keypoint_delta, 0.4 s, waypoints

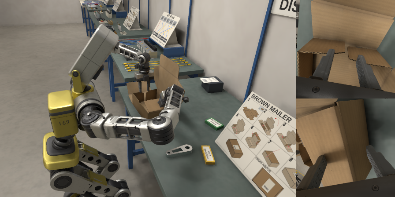R 85 634 1029, -24 79 57, 31 62 -73, 74. L -16 637 1264, 1 100 0, 93 -1 36, 41. Base. Camera 724, 1 48 87, 100 -1 0

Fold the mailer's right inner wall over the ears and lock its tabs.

R480490552522565444526507435 L500512501502500503494499499 B500500500
